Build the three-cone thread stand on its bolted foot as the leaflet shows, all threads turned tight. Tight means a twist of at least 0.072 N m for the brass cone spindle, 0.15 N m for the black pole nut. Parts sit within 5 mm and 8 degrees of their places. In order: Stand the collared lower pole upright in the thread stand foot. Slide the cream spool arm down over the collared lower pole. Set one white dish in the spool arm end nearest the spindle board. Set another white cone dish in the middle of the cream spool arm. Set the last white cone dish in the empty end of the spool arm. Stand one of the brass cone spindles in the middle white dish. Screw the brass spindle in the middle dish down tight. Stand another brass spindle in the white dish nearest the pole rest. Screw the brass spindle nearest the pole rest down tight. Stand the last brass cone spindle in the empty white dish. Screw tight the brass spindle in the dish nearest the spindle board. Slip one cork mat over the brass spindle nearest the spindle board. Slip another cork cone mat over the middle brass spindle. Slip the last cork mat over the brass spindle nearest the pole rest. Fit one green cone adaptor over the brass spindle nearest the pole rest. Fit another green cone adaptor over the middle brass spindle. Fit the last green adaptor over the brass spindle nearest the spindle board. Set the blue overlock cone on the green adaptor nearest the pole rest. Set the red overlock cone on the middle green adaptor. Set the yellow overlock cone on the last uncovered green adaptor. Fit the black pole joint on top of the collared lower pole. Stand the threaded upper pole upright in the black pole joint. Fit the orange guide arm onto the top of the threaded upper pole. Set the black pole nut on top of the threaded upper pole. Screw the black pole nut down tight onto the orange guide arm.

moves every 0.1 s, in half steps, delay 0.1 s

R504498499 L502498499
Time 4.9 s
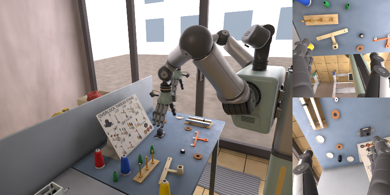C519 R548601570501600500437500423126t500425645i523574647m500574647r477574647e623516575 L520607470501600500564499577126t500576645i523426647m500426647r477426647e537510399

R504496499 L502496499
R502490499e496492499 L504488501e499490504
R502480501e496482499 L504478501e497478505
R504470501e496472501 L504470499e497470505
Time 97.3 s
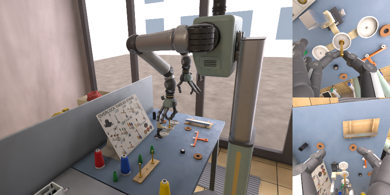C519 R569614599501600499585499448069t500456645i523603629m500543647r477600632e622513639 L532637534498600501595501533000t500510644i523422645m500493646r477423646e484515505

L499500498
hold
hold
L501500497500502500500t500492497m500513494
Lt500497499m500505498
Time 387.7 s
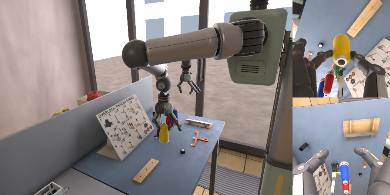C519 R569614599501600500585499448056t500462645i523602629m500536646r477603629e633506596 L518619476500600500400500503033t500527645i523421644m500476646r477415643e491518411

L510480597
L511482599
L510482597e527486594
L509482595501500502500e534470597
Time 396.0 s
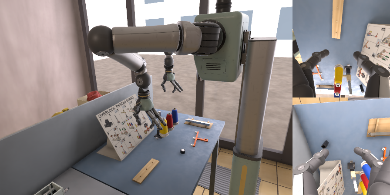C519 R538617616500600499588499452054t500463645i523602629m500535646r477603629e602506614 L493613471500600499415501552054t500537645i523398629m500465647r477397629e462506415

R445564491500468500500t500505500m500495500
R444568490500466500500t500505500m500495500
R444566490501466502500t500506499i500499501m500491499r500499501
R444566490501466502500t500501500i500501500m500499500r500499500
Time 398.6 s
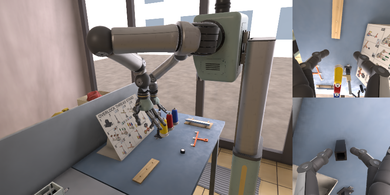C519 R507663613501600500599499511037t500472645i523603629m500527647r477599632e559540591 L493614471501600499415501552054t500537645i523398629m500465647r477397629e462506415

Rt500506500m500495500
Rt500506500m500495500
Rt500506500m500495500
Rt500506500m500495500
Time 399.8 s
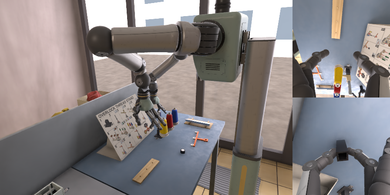C519 R507660613501600500599499511017t500483644i523595636m500518646r477593638e560539592 L493614471501600499415501552054t500537645i523398629m500465647r477397629e462506415

R506404480500492500500i500495503r500497502
R508402463500484500500i500496502r500494503
R508412441500478500500i500495503
R511426423500472500500i500494504
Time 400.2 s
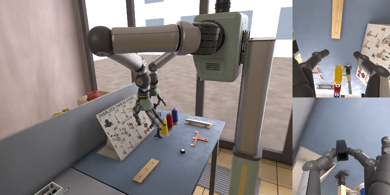C519 R508640607500600501598500519017t500483644i523588640m500518646r477586641e566524601 L493614471501600499415501552054t500537645i523398629m500465647r477397629e462506414

R513442410499466498500i500494503r500495502
R511452404499464498500i500497502r500495503
R510458402500462500500
R513460403500462500500i500498501r500497502
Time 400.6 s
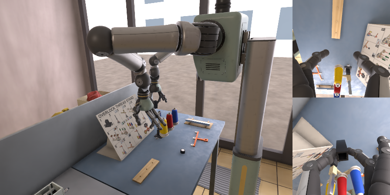C519 R510628587500600501590500543017t500483644i523583643m500518646r477580644e569514604 L493614471501600499415501552054t500537645i523398629m500465647r477397629e462506415

R512458401499464498500i500500499r500499500
R513460403499464498500
R513460403500462500500i500499500e465474477
R513460403500464500500i500496502r500499500e462470476
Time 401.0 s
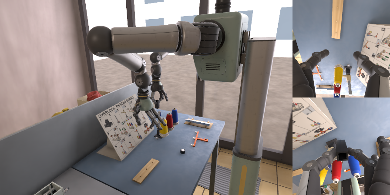C519 R513620566500600501574499567017t500483644i523582643m500518646r477579645e565509602 L493614471501600499415501552054t500537645i523398629m500465647r477397629e462506415

R513460403500464500500
R513472417499468498500
R509490438499476498500
R508502463500486500500
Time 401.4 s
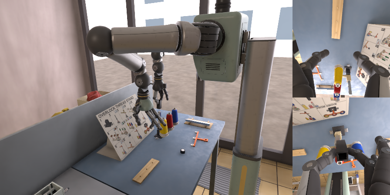C519 R515613547500600501555499583017t500483644i523578645m500518646r477577645e557504596 L493614470501600499415501552054t500537645i523398629m500465647r477397629e462506415

R505502485498494501500
hold
hold
hold
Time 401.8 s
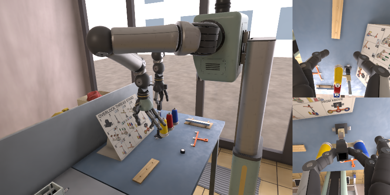C519 R515613544500600500551500586017t500483644i523578645m500518646r477577645e554504594 L493614471501600499415501552054t500537645i523398629m500465647r477397629e462506415

R502500499502502499500
R499506498505502497500
R499508498505502497500
R500508500505502497500
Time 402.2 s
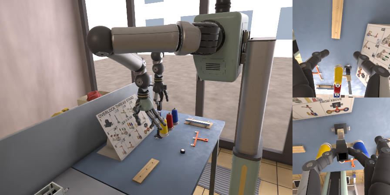C519 R515614544501600502552497585017t500483644i523578645m500518646r477577645e553505593 L493614471501600499415501552054t500537645i523398629m500465647r477397629e462506415

R501508502505502497500
R502508499
R502508499
R503508501
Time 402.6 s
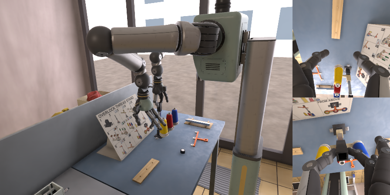C519 R514616544503600505553494584017t500483644i523578645m500518646r477577645e550506591 L493614470501600499415501552054t500537645i523398629m500465647r477397629e462506415

R503510501
R502510499
R502510499
R503508501
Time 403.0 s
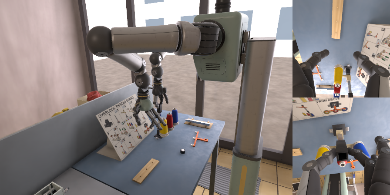C519 R514619544503600505553494584017t500483644i523578645m500518646r477577645e550507590 L493614471501600499415501552054t500537645i523398629m500465647r477397629e462506415

R503508501
R503508501
R502510499
R502510499
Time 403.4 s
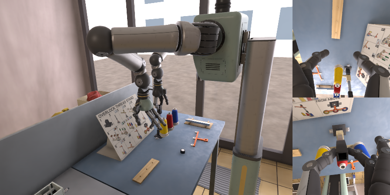C519 R514621544503600505553494584017t500483644i523578645m500518646r477577645e549509590 L493614470501600499415501552054t500537645i523398629m500465647r477397629e462506415

R503510501
R503510501
R503510501
R502508499
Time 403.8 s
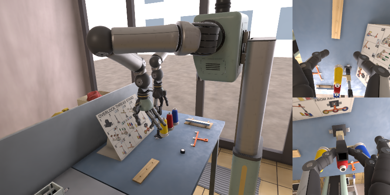C519 R514623544503600505553494585017t500483644i523578645m500518646r477577645e549511590 L493614470501600499415501552054t500537645i523398629m500465647r477397629e462506415

R502506499
R503498501
hold
hold
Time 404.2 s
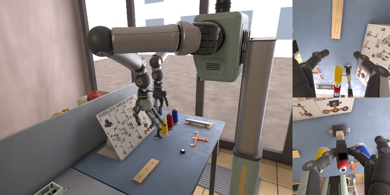C519 R515624544503600505553494585017t500483644i523578645m500518646r477577645e549511590 L493614470501600499415501552054t500537645i523398629m500465647r477397629e462506415

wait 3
Rt500515494m500476489
Rt500503499m500495499
Rt500499500m500501500
hold
Rt500499500
Rm500500499
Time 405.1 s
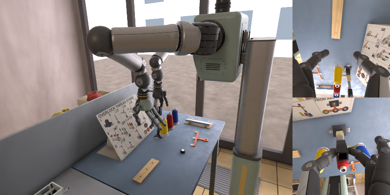C519 R514624544503600505553494584021t500481645i523578645m500521647r477577645e549511590 L493614470501600499415501552054t500537645i523398629m500465647r477397629e462506415

Rt500496500m500503500
R502496499t500490500i500511494m500508500r500511494
R502480499t500489500i500515491r500517491
R501458497t500493500i500519488m500504500
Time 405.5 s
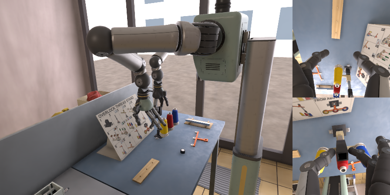C519 R514623544503600505553494584031t500476645i523583643m500525647r477582643e549511590 L493614471501600499415501552054t500537645i523398629m500465647r477397629e462506415

R503444498t500497500i500515490r500512492
R503442498r500510492
R503448498i500505496
R502460499i500503498
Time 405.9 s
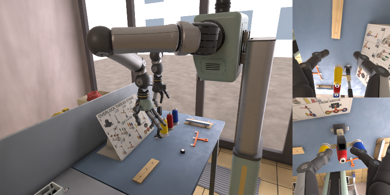C519 R514612544503600505553494584038t500471645i523600631m500527647r477599633e550504591 L493614470501600499415501552054t500537645i523398629m500465647r477397629e462506415

R503478501r500503498
hold
hold
Ri500502498
hold
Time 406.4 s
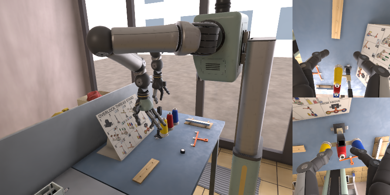C519 R514608544503600505553494584038t500471645i523601631m500527647r477603629e551501592 L493614471501600499415501552054t500537645i523398629m500465647r477397629e462506415

Rt500493502i500498501m500506502r500496503
Rt500478505i500489508m500521504r500487510
Rt500462502i500480513m500537502r500478514
Rt500463499i500483510m500538498r500477513
Rt500470496i500490505m500524497r500483509
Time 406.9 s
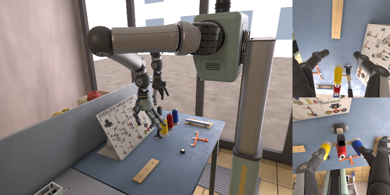C519 R514608544503600505553494584089t500447650i523584643m500554651r477587640e551501591 L493614470501600499415501552054t500537645i523398629m500465647r477397629e462506415

Rt500484496i500498500m500514496
Rt500491497i500502498m500506498r500496502
Ri500504497
R506500501t500499499i500499498m500499500r500497500
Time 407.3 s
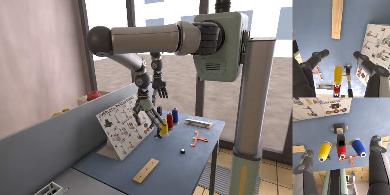C519 R514608544503600505553494584126t500426646i523573649m500573647r477575646e551501591 L493614471501600499415501552054t500537645i523398629m500465647r477397629e462506415

R530510510499500498500t500504499i500496498m500495500r500494500
R557522521496500498500t500508500i500492498m500492500r500492500
R578530532495500496500t500510500i500492498m500490500r500490500
R589534537495500496500t500510500i500492499m500490500r500490500
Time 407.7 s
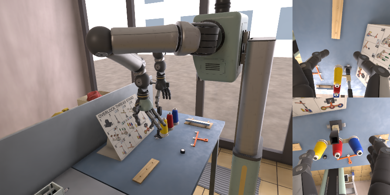C519 R522611547504600503553495585118t500431645i523566648m500566647r477567647e555503595 L492614470501600499415501552054t500537645i523398629m500465647r477397629e462506415

R593536537495500496500t500508499i500491499m500489499r500489499e567520544
R595538536495500496500t500507499i500490499m500490499r500489499e569518540
R592536535494500494500t500506500i500490500m500490500r500489500
R592536535494500494500t500507500i500490500m500490500r500489500
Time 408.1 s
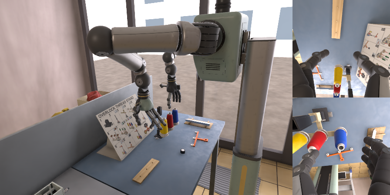C519 R542619555508600500553496585095t500441645i523554646m500553646r477553646e570507605 L493614471501600499415501552054t500537645i523398629m500465647r477397629e462506414

R592536535495498496500t500507499i500489500m500489500r500489500e598540534
R591536533495498496500t500509500i500488500m500488500r500489500e604544528
R592538535494500494500t500509500i500488500m500488500r500489500e610544519
R593536537496500493500t500510500i500488500m500488500r500488500e607528514
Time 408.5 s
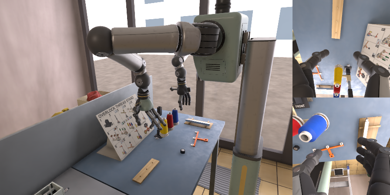C519 R562627562511599495552498585074t500448645i523542647m500541647r477540646e591515612 L493614471501600499415501552054t500537645i523398629m500465647r477397629e462506414

R593538537497500495500t500510500i500488500m500488500r500488500e606524505
R589540534495500496500t500510500i500488500m500489500r500489500e604522497
R585546532495500496500t500510500i500495500m500495500r500495500
R576556528495500496500t500510500i500495500m500496500r500495500
